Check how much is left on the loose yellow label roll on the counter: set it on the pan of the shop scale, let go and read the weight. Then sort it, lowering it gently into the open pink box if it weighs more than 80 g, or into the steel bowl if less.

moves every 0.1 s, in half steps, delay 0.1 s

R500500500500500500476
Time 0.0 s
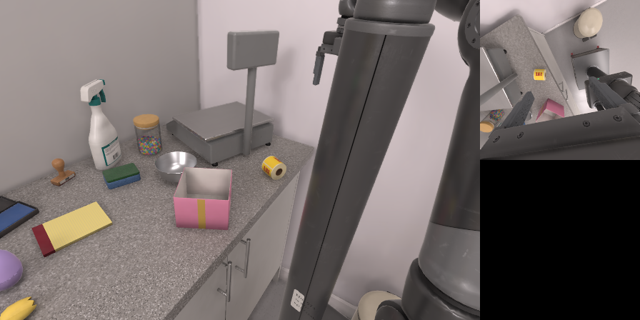C531 R565547420500600499573500432110e571499320

R496506501
R487518504501502499500
R473536507504506496500
R459554510507510493500
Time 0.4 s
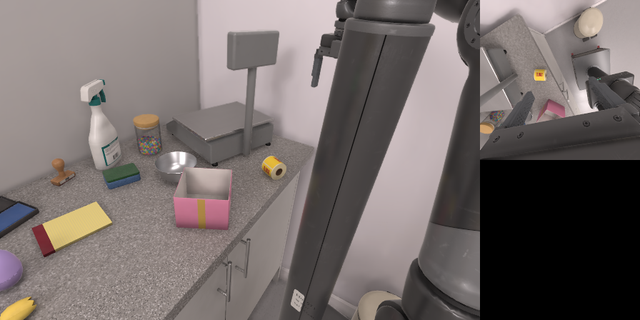C531 R564550420500600500572500431104e570499321

R446570514507512490500
R441580517508514489500
R439584519508514489500
R438582517510514490500
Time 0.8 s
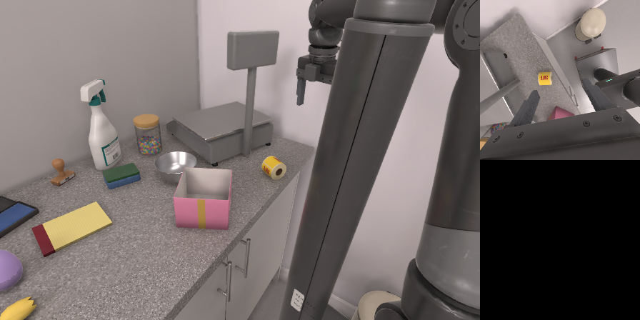C531 R553564423508600505565498424086e568500322

R436584519510514490500
R438584517511514489500
R438584517511514489500
R438584517510514490500
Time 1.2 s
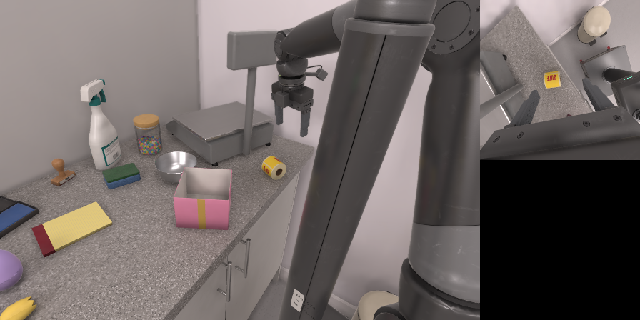C531 R540582427517598510557499418086e563502328

R446582514508514491500
R460582512506510494500
R476568507504506496500
R489550503
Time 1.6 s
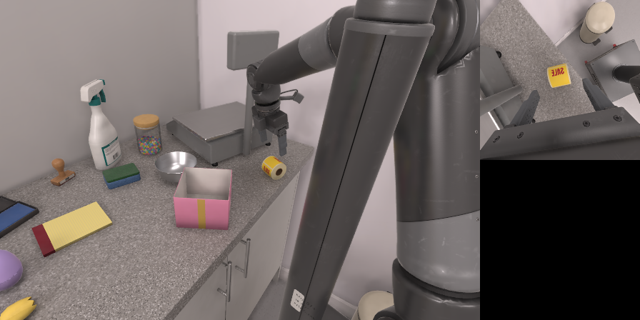C531 R530599430523596513550500413086e557505336

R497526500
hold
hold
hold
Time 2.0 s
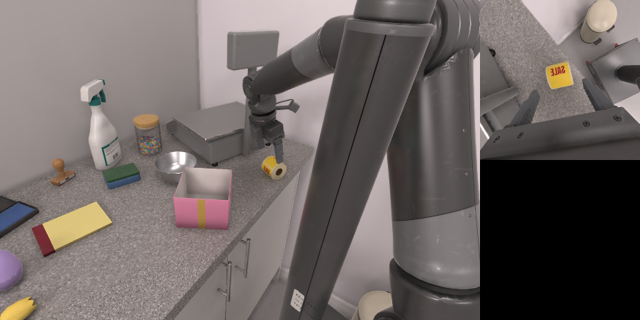C531 R530604430524596514549500413086e555507339

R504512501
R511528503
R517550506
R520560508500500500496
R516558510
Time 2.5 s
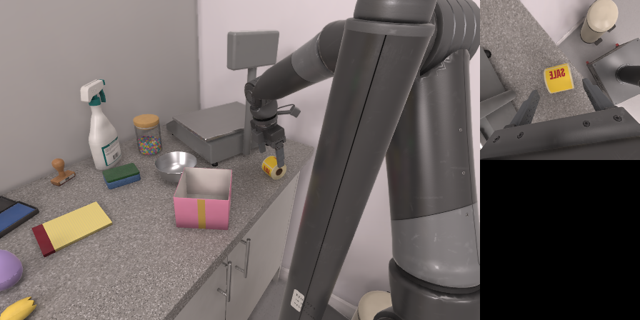C531 R532609431524596514549500413086e555508341

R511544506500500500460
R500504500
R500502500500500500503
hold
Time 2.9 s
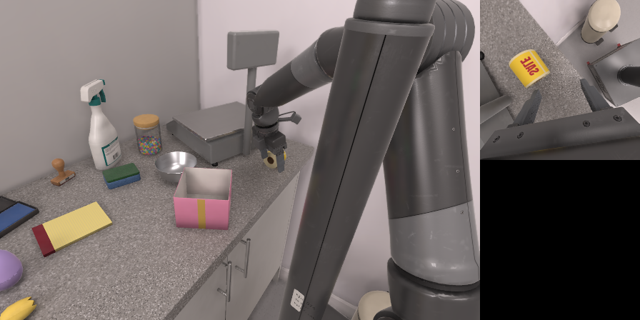C531 R533613431524596514550500413074e554509342

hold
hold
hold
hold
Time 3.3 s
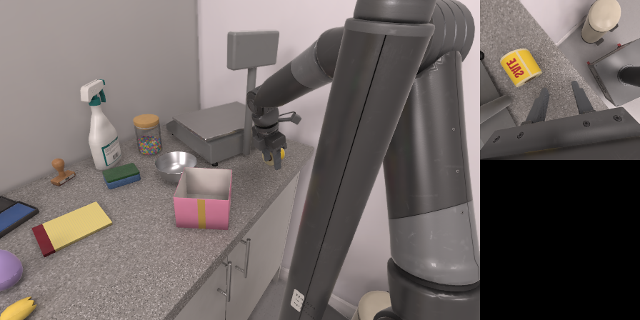C531 R533613431524596514550501413046e554509342

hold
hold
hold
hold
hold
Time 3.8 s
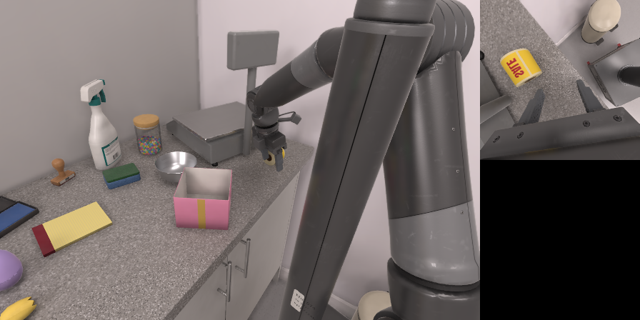C531 R533613431524596514550501413069e554509342

hold
R500484500
R499466499500498500500
R499444501500486500500
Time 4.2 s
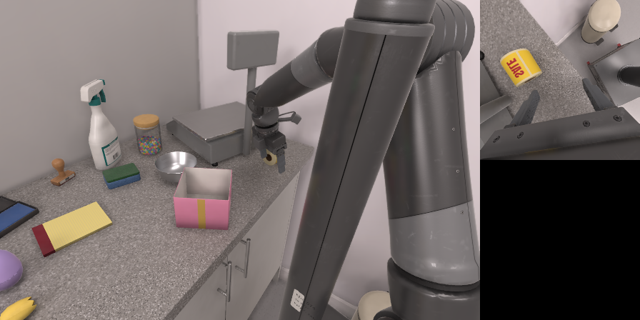C531 R533612431524596514550501413086e554508342

R499434507501472499500
R504450516501456499500
R507480521501446499500
R511500523501442499500
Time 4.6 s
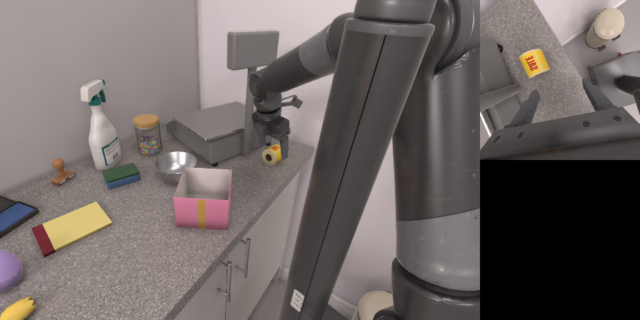C531 R532601433521596519565501424086e558506337

R509502523503440500500
R510502524503440500500
R510502524503438500500
R509502523503438500500
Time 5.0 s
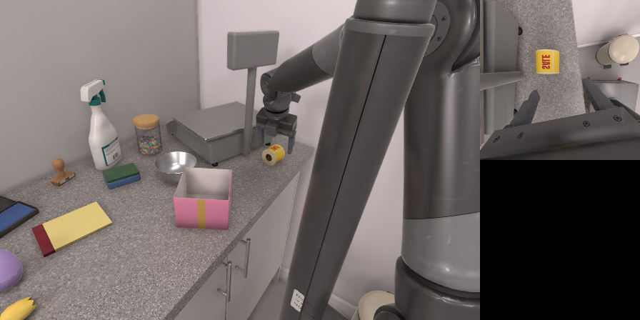C531 R535601438512596527590502457086e562505336

R510500521503440500500
R509502520503440500500
R509502520503440500500
R509502520501438499500
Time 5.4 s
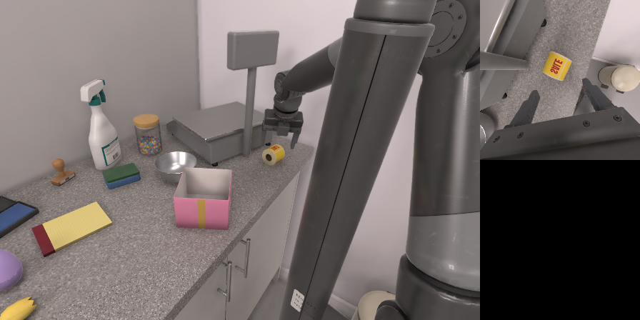C531 R536602442498595531600502498086e568505337

R509502520503438497500
R509504520503440500500
R507502518503440500500
R510502518503442500500
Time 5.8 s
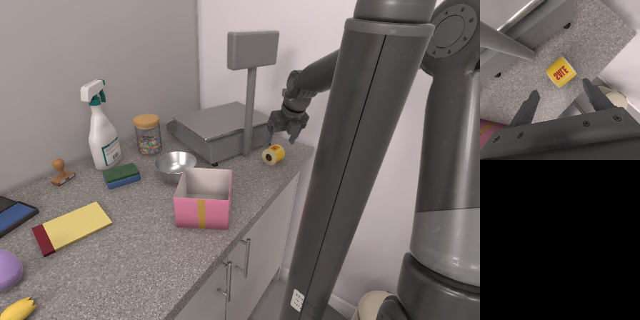C531 R538602446486595529591501540086e575507341

R507500516503448500500
R507502510501462499500
R501500507501474499500
R501502504500486500500
